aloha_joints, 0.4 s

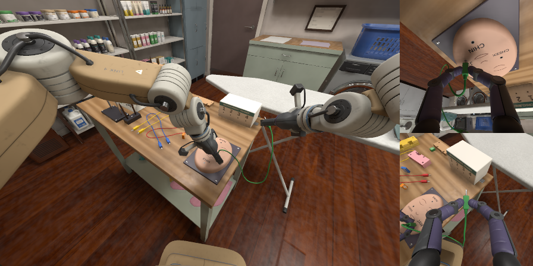R joints 126 33 -110 125 -61 -25 -105, 500 -169 171, 72 19 -66, 25 -97 0, 6, tips 0 -12 146, 0 11 146. L joints 111 8 -104 100 -55 2 38, 417 -5 61, 20 -35 -91, 84 55 -2, 5, tips 0 9 145, 0 -13 146. Torso joints 407. Base. Camera 113 11 461, 72 11 -69, 14 -99 0
[1.931, 0.147, -1.822, 1.741, -0.961, 0.034, 0.660, 0.04, 0.000, 0.009, 0.145, 0.000, -0.013, 0.146, 2.208, 0.583, -1.921, 2.177, -1.063, -0.434, -1.839, 0.05, 0.000, -0.012, 0.146, 0.000, 0.011, 0.146, 0.407, 0.000, 0.000, 0.000]

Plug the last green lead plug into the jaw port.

[1.922, 0.145, -1.829, 1.740, -0.958, 0.025, 0.657, 0.00, 0.000, -0.017, 0.130, 0.000, 0.027, 0.119, 2.208, 0.583, -1.921, 2.177, -1.063, -0.433, -1.839, 0.00, 0.000, 0.001, 0.141, 0.000, -0.009, 0.136, 0.407, 0.000, 0.000, 0.000]
